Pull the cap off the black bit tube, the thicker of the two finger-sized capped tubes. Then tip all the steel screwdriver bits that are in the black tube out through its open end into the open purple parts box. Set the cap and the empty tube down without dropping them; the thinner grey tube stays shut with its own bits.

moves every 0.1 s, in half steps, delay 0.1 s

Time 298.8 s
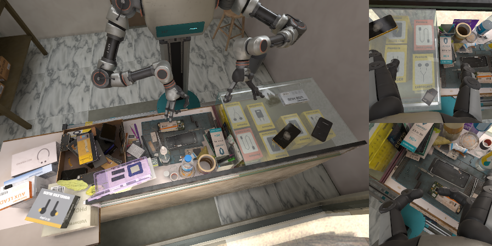C561 R501711390541582460431499428026t500477629i523603629m500521631r477603629e396688423 L572683389508577437401500488126t500576645i523401632m500426646r477401632e639647468

hold
hold
hold
hold
hold
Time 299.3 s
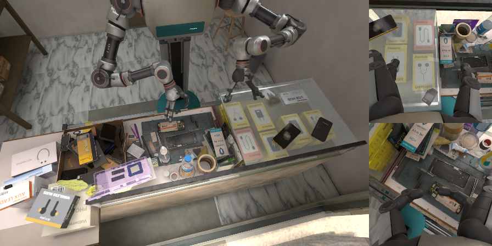C561 R501711390541582460431500428026t500477629i523603629m500521631r477603629e396688423 L572683389508577437401500488126t500576645i523401632m500426646r477401632e639647468

hold
hold
hold
hold
hold
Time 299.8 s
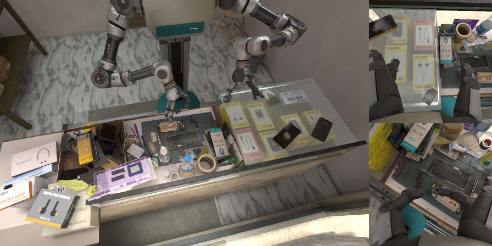C561 R501711390541582460431500428026t500477629i523603629m500521631r477603629e396688423 L572683389508577437401500488126t500576645i523401632m500426646r477401632e639647468

done
